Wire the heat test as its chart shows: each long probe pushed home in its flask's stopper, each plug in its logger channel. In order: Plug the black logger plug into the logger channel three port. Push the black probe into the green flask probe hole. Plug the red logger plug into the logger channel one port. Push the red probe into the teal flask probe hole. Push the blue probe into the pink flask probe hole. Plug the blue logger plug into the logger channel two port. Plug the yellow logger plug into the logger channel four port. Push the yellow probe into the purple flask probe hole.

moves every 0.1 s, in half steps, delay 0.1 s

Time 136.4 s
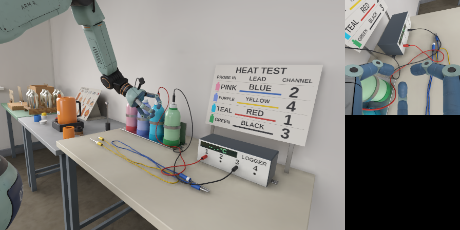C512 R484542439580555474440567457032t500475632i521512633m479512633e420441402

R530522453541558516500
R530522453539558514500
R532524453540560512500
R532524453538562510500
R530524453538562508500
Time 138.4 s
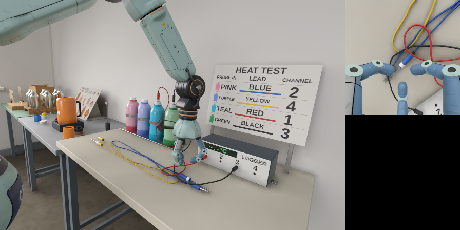C512 R514574393500600497562503579032t500475632i521512633m479512633e462445370

R506524490506516500500
R502520494502508500500
hold
hold
R500500500
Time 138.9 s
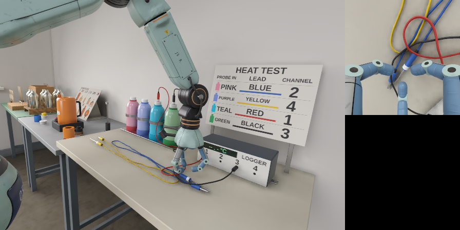C512 R515579391499600500570501571032t500475632i521512633m479512633e465449368

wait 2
R502504504
R502510510
R501516514
R503522516502502498500
R503528518
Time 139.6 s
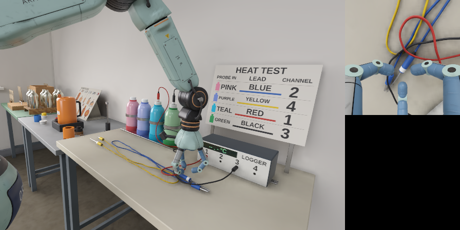C512 R516581393499600500570501571032t500475632i521512633m479512633e466451370

R501534516
R502532510
R502524504
R500516502
R500512500
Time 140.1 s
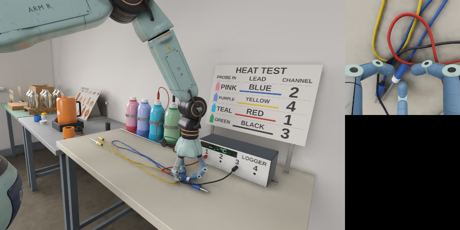C512 R516589396500600500571500571032t500475632i521512633m479512633e468457372

hold
Rt500500501
R500504500
hold
Rt500504501i496498500m504497500
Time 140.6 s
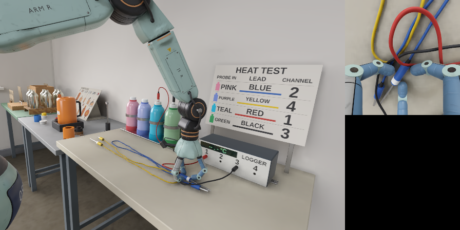C512 R516589396500600500571500571032t500476632i521512632m479512633e469458372

hold
Rt500504501i496498500m505497500
Rt500503501i496498500m505497500
Rt500503501i496498500m505498500
Rt500498500i496497500m505497499
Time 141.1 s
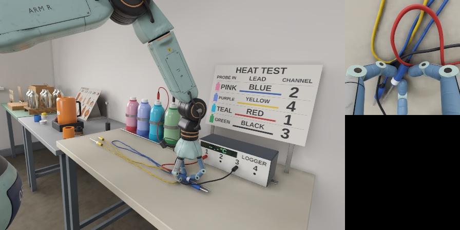C512 R516590396500600500571500571021t500481632i516510632m485509633e469458372

Rt500497500i496497500m505497499
Ri496497500m505497499
Ri496498500m504497500
Ri496498500m504497500
Ri496497500m504497500
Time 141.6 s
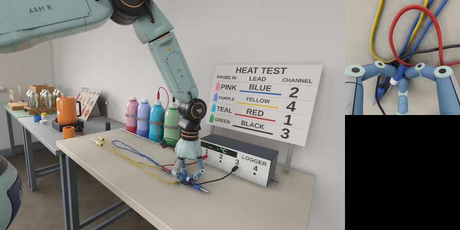C512 R516590396500600500571500571014t500479631i511506633m491506633e469458373

Ri500499500m505497500
Rm505496499
Rm505496499
Ri501500500m505496499
Rt500501501i499500500m503497499
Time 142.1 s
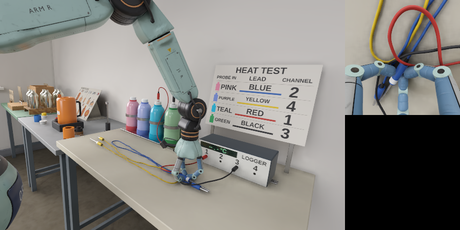C512 R516590396500600500571500571011t500478632i510505633m495504634e469458373

Rt500507498i492496495m507494493
Rt500512495i486492489m513491486
Rt500515492i482490484m517488481
Ri483491485
hold
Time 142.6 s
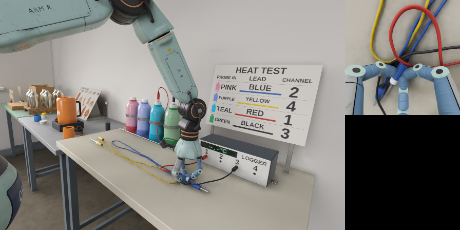C512 R516590396500600500571500571006t500480631i508504632m497504632e469458372

Rt500514493m516488484
hold
hold
R498498502
R496494504
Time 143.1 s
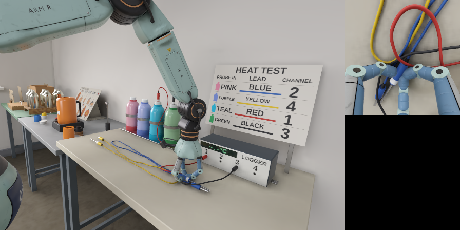C512 R516590396500600500571500571006t500481632i508505632m497504632e469458372

R492488508
R485482513
R479478519
R477474523
R475470521
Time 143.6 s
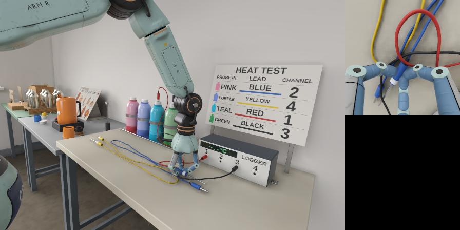C512 R512585399500600500571500571006t500481632i508505632m497504633e466454374

R477468519
R483474515
R489482512
R494492506
hold
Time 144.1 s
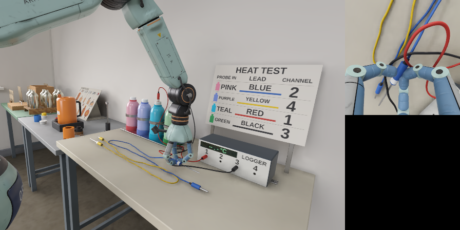C512 R508579403500600500571500571006t500481632i508505632m497504633e461448375

hold
hold
R502496498498500498500
R504494496494500494500
R506490494490500490500
R508488492487500485500
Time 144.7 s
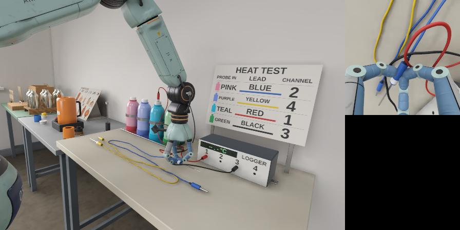C512 R508578403503600498571500571006t500481632i508505632m497504633e460448375

R509480488485500483500
R511472484483500481500
R515462485481500481500
R515456483481500481500
R513448481483500481500
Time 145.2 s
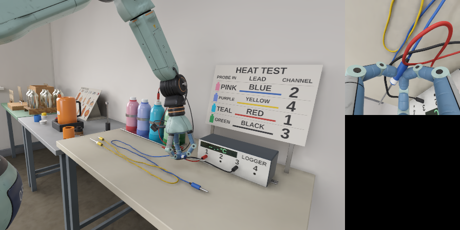C512 R512571399518597483570499571006t500481632i508505632m497504633e456443377

R511444480487502485500
R509442480490502490500
R507442482492500492500
R503448484494500496500
R503456488496500498500
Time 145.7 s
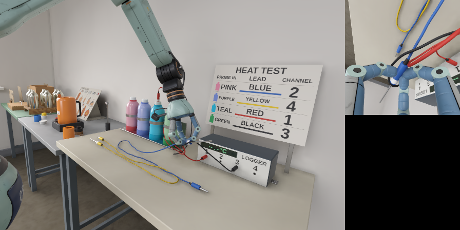C512 R515555394529592474570498571006t500481632i508505632m497505633e449435374

R502464490t500514492i483490485m517487483
R500472494
R500480496
R500488498
R500494498
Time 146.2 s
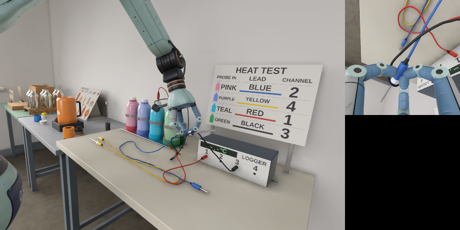C512 R515548391529592473570498571006t500482632i508505633m498505633e446430371

R500498500498500498500
hold
hold
hold
R498500500506498506500
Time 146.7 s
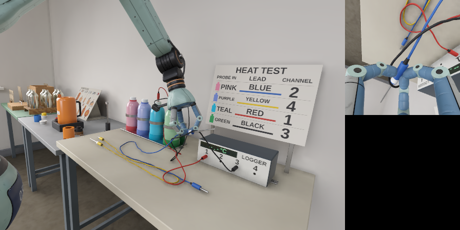C512 R515547391530591472570498571006t500482632i508505633m498505633e446430371

R496502502511496515500
R492504502517494523500
R490506506523492529500
R488506509529490533500
R483508513530490537500
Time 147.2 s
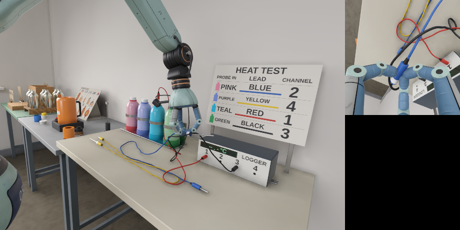C512 R513549393514598487567500574006t500482632i508505633m498504633e448430368

R477512519530488539500
R473516527530482539500
R464518537524472539500
R458520544520464537500
R452522550516460537500
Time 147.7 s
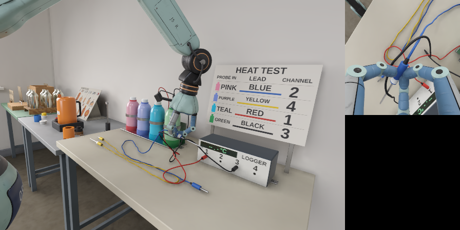C512 R504552401479597510551502586006t500482632i508505633m498504633e456435365

R450522552515460535500
R448520554515460533500
R448518552513456531500
R450514552507450518500
R450512550502446504500
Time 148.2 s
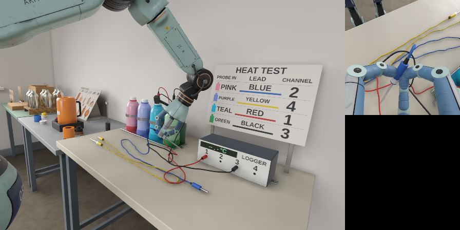C512 R490557415448585506513501599006t500482632i508505633m498504633e463450374

R450508548502444498500
R454506544502444498500
R462504538500448498500
R467506533500454498500
R475506527502462496500
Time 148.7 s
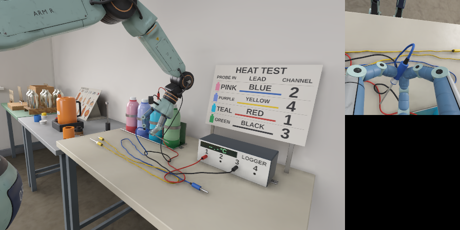C512 R478559426453586481463500593006t500482632i508505633m498504633e456455388

R483504519504472494500
R492500510504484496500
hold
hold
hold
hold
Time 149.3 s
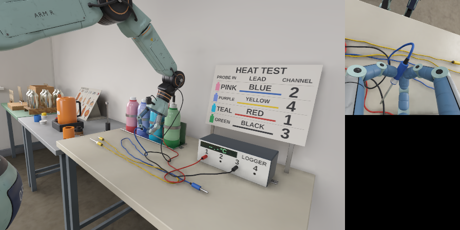C512 R475560429459588476447499585006t500482632i508505633m498504633e452455392

R496486504498494498500
R491470512498486494500
R485460521498474490500
R481458527497464486500
R474458537495452482500
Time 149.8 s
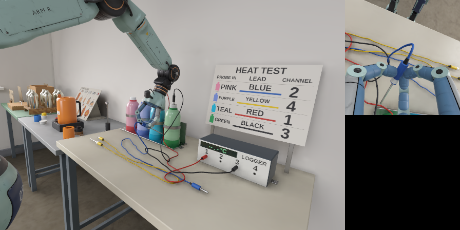C512 R473553432468589469436503576006t500482632i508505633m498504633e448451393

R470456545495446478500
R468458547493442478500
R468462547493442478500
R468464547491442478500
R468464547491442476500
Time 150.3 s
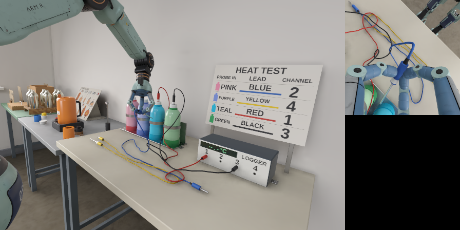C512 R466542443505590457409522534006t500482632i508505633m498504633e432445400

R468468547491442476500
R468468547489444478500
R468468549489444478500
R468470549489444476500
R468472549487444475500
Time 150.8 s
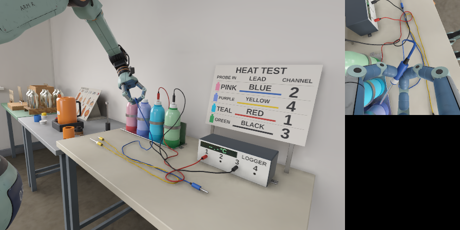C512 R458533456546581464411543481006t500482632i508505633m498504633e417441404

R468472551485444473500
R470472551485444473500
R470472551485446473500
R470472553485446473500
R470474555483446473500
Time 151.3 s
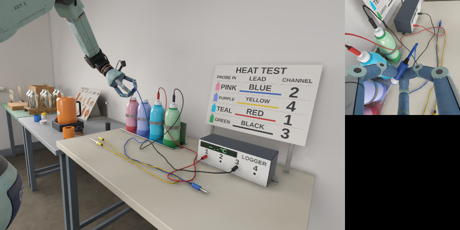C512 R451525470577562486445555437006t500482632i508505633m498504633e404439405

R472474555483448471500
R474474555483448469500
R473472559483448469500
R473474561483450469500
R475474563483450467500
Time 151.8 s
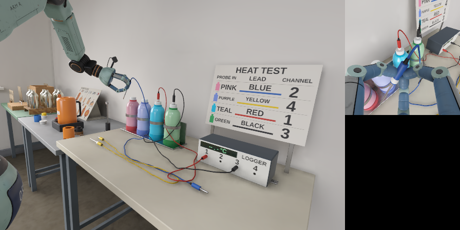C512 R444517486590539520498550413006t500482632i508505633m498504633e397439406

R477474567483450467500
R481474571483452465500
R485474575485454465500
R490476582486456463500
R496480586486458463500
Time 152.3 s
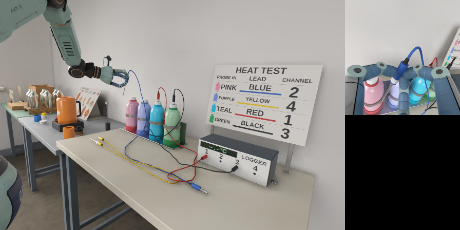C512 R438509507582517554549529417006t500482632i508505633m498504633e396441407

R506484584489464468500
R515490577491472472500
R521496563495480480500
R524500547498488490500
R523502531500494496500
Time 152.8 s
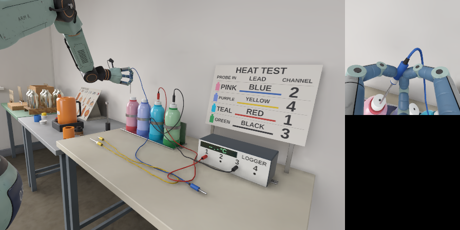C512 R439506528568504573573506432006t500482632i508505633m498504633e400450413

R517502519500498498500
hold
R504500500
hold
hold
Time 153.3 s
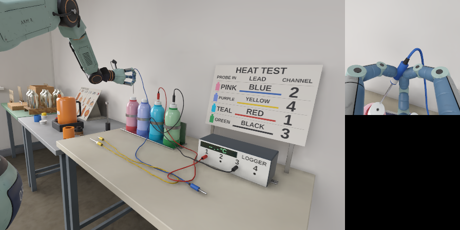C512 R442507531567503574574505433006t500482632i508505633m498504633e402453415

hold
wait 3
R498504498
R498510498
R498514498
R498516498
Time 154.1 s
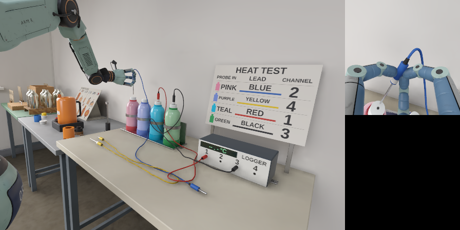C512 R442508531567503574574505433006t500482632i508505633m498504633e402453415

R500516498
R500514500
R500514500
R500516500
R500520500
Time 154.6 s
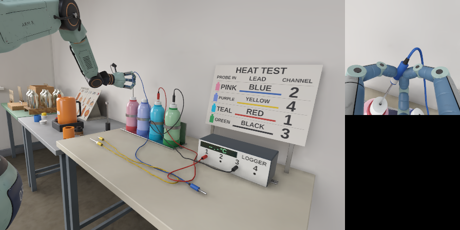C512 R442512530567503574574505433006t500482632i508505633m498504633e402456416

R500524500
R500528500
R500528500
R500524500
R500520500
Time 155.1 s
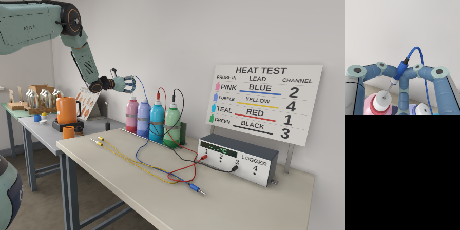C512 R442519530567503574574505433006t500481632i508505633m498505633e402460418

R500514500
hold
R498508502
hold
hold
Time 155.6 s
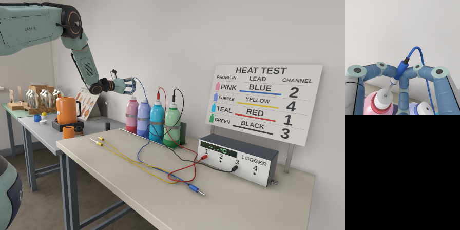C512 R442520530567503574574505433006t500481632i509505633m498504633e402461418

hold
R498504502t500510494i486492489m512490488
R498500504500500500500t500503498i496498497m504497497
R498498504t500499500i501500500m499501500
R498496504500500498500t500496500i503501500m497501500
R498490504500500496500t500494500i505503500m494502499
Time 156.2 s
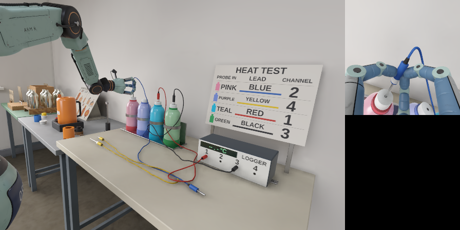C512 R442520531567503574574505433009t500481632i510506633m497506634e402461418

R498486504498500494500t500486500i513507499m478509498
R500482504498500494500t500492500i514507499m476509497
R500480502498500494500t500499500i513507499m478508497
R500484502i505503500m493502500
R500490500500500498500t500504500i500500501m502499501
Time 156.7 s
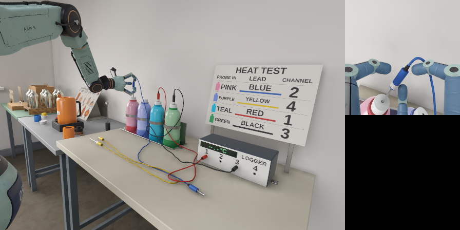C512 R442516531567500574574501433042t500471632i524514632m473515631e402460418

R500496500500500498500m505497502
Rm504498501
Ri499499500
hold
hold
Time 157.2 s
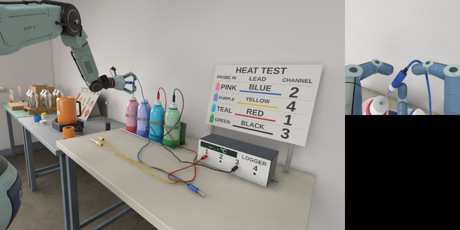C512 R442515531567500574574500433036t500474632i523513633m477513633e402460418

hold
hold
R502496500
R504492500
R504492498
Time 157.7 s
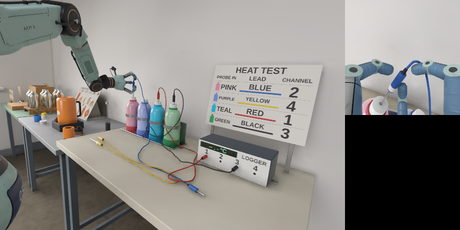C512 R442514531567500574574500433036t500474632i522513633m477513632e402460418

R502496498
R502498500i501501500
hold
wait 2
R500498500t500501500i500500501m501500500
R500494498t500512500i490495501m510494500
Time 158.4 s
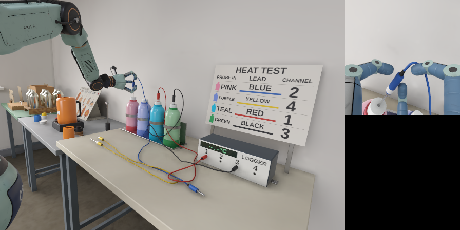C512 R443514531567500574574500433036t500474632i522513632m477513632e402459417

R500488498
R500486498t500511500i490494500m510494500
R500490500t500502500m505497500
R500492502t500500498i495497497m505497497
R498494502t500509493i486492489m514491489
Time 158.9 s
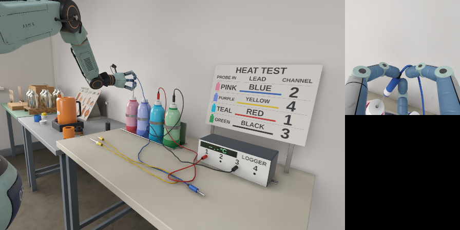C512 R443511531567500574574500433013t500485633i511507633m487508633e402457417

R498498502t500516488i479488481m522487480
R496504504t500516489
R496512504498500500500t500511493i487493490m513491490
R496520502t500508496i491496494m509493494
R498530502t500505498i494497497m505495497
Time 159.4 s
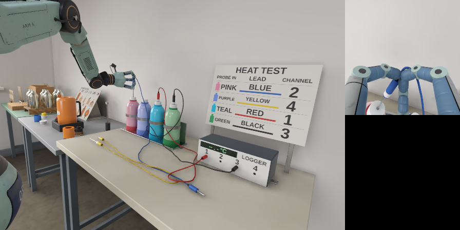C512 R442511532567500574574500433001t500489630i506502629m494505629e402457417

R500538504t500503499i496499499m502496499
R500538504t500504498i496498498m503496498
R500546504
R500550506t500503498i494498498m499495498
R500554506t500502499i495499499m498495500
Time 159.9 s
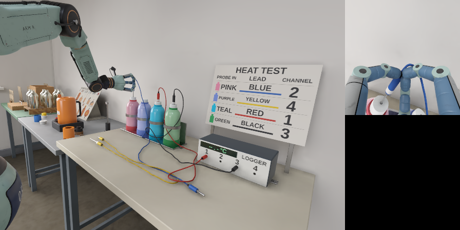C512 R442515531567499574574500433004t500488632i509504631m497508630e402461418

R500548506i496499499m497496501
R502546506m496496501
R502538506t500501500i497499500m496496501
R500530506i497500500
Rm496496502
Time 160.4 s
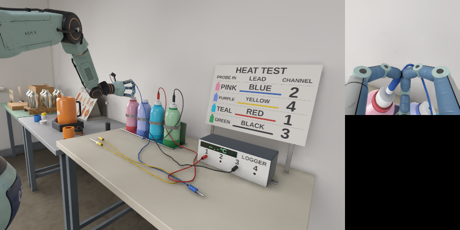C512 R442524531567500574574500433004t500488632i509504632m497508630e402466420

Ri498500500
Rt500500499
hold
Rm496496501
R502514506t500501500m497499501
R500508502t500497501i502502501m494500502
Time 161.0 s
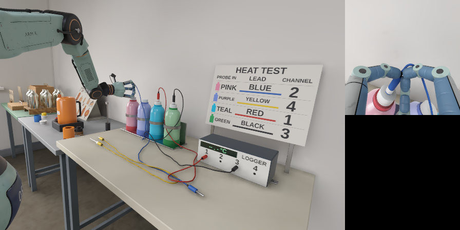C512 R442524531567500574574500433005t500488632i509504632m496508631e402467421

R500500500500500500500t500492501i508505501m489503502
R498498498t500488501i512507500m486505501
R496496496t500490500i511507500m487504501
R494494494m489502501
R492494490i503502500m495500500
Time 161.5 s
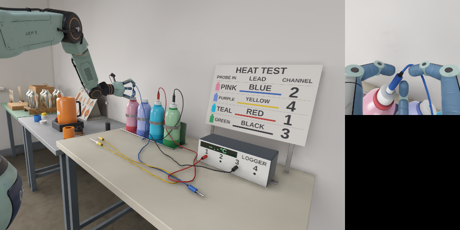C512 R441524530567500574574500433029t500477633i519511632m482513632e402465420

R485496483m498499500
R475496475
R465496464m501500500
R462496456500500502500
R470498445502504508500
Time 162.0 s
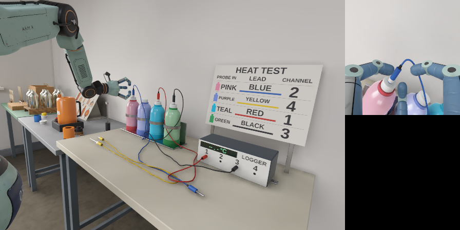C512 R435523523567500574574500433033t500475633i521512632m479512632e399460418

R485502435503510516500
R506508418505520530500
R524512405508530540500
R536516401512538545500
R542520406516540545500
